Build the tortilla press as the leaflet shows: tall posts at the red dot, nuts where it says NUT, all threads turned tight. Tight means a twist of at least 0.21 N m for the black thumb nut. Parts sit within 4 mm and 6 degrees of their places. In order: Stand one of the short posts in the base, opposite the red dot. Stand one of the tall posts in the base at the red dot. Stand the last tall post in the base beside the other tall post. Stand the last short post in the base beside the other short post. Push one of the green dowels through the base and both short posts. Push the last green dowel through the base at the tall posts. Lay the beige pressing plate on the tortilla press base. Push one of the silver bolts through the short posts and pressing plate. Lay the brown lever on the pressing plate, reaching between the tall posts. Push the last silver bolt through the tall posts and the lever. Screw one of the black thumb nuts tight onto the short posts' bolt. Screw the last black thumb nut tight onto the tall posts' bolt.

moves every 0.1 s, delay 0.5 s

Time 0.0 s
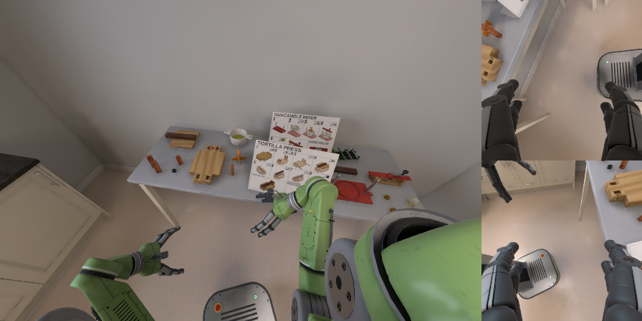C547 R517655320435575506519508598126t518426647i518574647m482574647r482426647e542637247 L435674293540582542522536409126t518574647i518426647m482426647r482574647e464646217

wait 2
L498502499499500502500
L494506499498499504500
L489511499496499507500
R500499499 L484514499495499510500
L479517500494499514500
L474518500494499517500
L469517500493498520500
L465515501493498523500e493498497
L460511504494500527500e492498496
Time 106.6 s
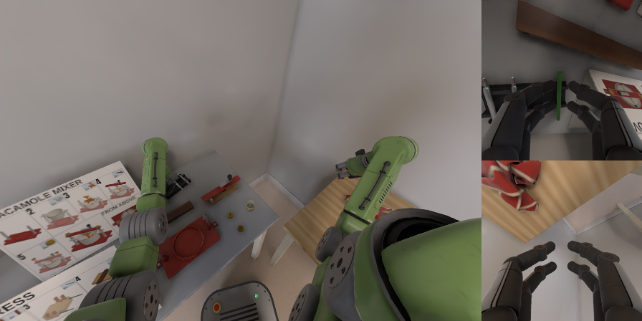C547 R608635356510591541401511499018t518483646i518517646m482517646r482483646e561617277 L405671355485597481438476425018t518517647i518483647m482483647r482517647e432615292

L494522498
L497514498
L499507497
hold
hold
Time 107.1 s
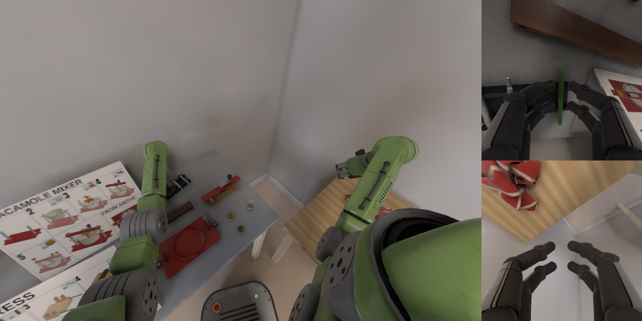C547 R608635356510591541401511499018t518483646i518517646m482517646r482483646e561617277 L403677355485597481438476426018t518517647i518483647m482483647r482517647e432617292

hold
hold
hold
L499499498
hold
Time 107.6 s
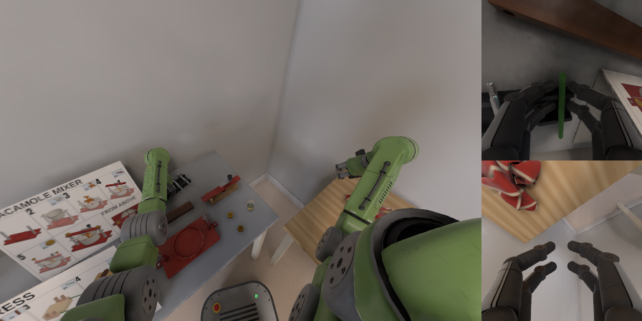C547 R608635356510591541401511499018t518483646i518517646m482517646r482483646e561617277 L402684355485597482437476426018t518517647i518483647m482483647r482517647e431620291

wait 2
Lt500496500i500504500m500504500r500496500
Lt500495500i500505500m500505500r500495500
Lt500495500i500505500m500505500r500495500
Lt500497499i500505498m500505498r500495498
L500497499t500493497i500510496m500510496r500490496
L501489501t500490495i500515493m500516493r500485493
L502482502t500489496i500515494r500485494
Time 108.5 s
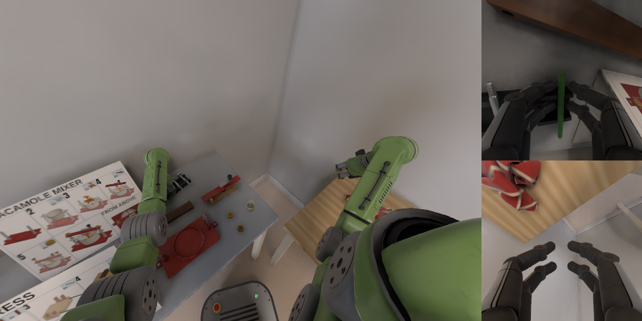C547 R608635356510591541401511499018t518483646i518517646m482517646r482483646e561617277 L401684355484597482437476426017t518516647i518483647m482483647r482517647e431620291

L503480502t500490496m500515494
L503483502
L501490501t500491496m500514494
Lt500492496i500513494m500513494r500487494
Lt500492497i500512495m500512495r500488495
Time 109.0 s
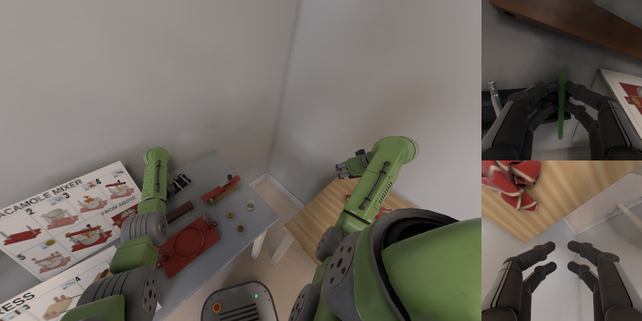C547 R608635356510591541401511499018t518483646i518517646m482517646r482483646e561617277 L402682355484597482438476426005t518511646i518489646m482489646r482511646e431619291

Lt500493497
R497499499500501501500t500495500i500504500m500505500r500495500 L501498498500502500500i500511495r500489495
R488500499500504503500t500494500i500506500m500506500r500494500 L502492497499507501500m500511496
R476500500500508506500 L503484496498514502500i500511496
R461501501499513510500e487502496 L504475495498523502500
